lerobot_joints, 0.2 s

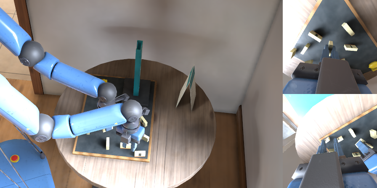R joints 13 20 88 0 -107 125, 540 -321 133, 0 0 -100, -67 74 0, 28. L joints -42 39 44 0 -83 -132, 499 -167 69, 0 0 -100, -10 99 0, 11. Torso joints 703. Base. Camera 191 -1161 1577, 26 57 -78, 93 -35 5
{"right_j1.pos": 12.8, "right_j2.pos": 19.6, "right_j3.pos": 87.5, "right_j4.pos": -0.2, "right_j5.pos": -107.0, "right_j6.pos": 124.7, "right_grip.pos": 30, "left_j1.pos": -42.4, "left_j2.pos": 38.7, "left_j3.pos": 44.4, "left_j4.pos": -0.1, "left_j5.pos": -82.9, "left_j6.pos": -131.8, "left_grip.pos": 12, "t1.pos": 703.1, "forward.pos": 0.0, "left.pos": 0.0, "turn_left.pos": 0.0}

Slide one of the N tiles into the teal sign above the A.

{"right_j1.pos": 8.8, "right_j2.pos": 25.3, "right_j3.pos": 77.2, "right_j4.pos": 0.2, "right_j5.pos": -101.4, "right_j6.pos": 115.1, "right_grip.pos": 30, "left_j1.pos": -40.2, "left_j2.pos": 34.8, "left_j3.pos": 60.0, "left_j4.pos": 0.1, "left_j5.pos": -94.8, "left_j6.pos": -130.6, "left_grip.pos": 0, "t1.pos": 703.1, "forward.pos": 0.0, "left.pos": 0.2, "turn_left.pos": 0.0}
